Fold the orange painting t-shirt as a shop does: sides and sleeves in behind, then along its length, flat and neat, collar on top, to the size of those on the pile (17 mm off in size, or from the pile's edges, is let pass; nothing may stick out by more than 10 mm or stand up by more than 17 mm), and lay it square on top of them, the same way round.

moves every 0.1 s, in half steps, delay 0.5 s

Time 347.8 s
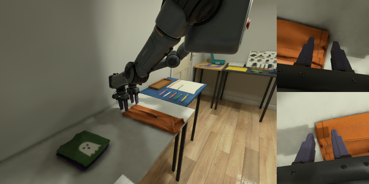C523 R491630493510599493580488442036e560541482 L472630466509599493419512558038e498540398

R500518500 L501516499501500501500
R500516500 L499514499
R500512497 L501514499
R499508499500500503500 L501510501
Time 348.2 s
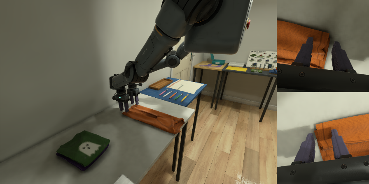C523 R491633493510599493580488442043e560541482 L472632466509599493420512558042e498540399

R500506500
R501504499500500500500
hold
hold
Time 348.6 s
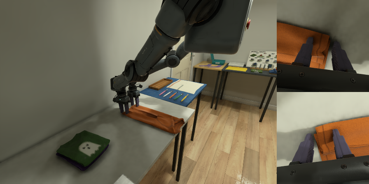C523 R492637493510599493581488442042e559541482 L473636466509599493419511558042e498539400

R503504497499500499495 L503504497499500499496
R504504496497500497490 L506504497497500497491
R507504496496500496500 L507504496499500496500
R510504494496500496485 L509504495497500494486
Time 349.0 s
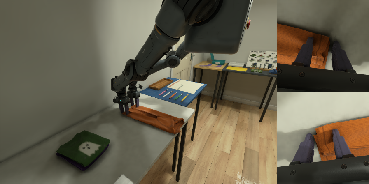C523 R492637493509599494581489442042e560541482 L473637466509599493419511558041e498538401

R512506492495500494500 L510506494495500494500
R510504494496500493493 L512504492495500494487
R510506494495500491500 L510504491495500491500
R510504494492500491495 L509504492494500490496
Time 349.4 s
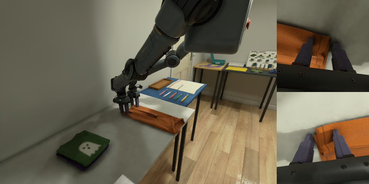C523 R492637493510599493580488442042e559541482 L473637466510599493419512558042e498538402

R512506492494500490500 L507506493492500491500e504476526
R512506489494500490495 L512506492492500491496
R513506488493500493500e489492494 L515506490495500491500
R512506489496500496493e506508495 L515504490497500494492e505512493
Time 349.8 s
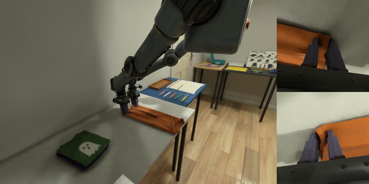C523 R493637492514599491580483442023e557539482 L474637466513599490420517558022e498536404

R513504491499500499493 L515504490499500499492e507524481
R510502494 L508502491e508526479
R507502496 Le506520486
hold
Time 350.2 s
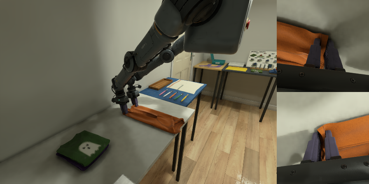C523 R493637492520597486578476443014e550532481 L474637466520597486421524556015e498530410

hold
hold
hold
hold
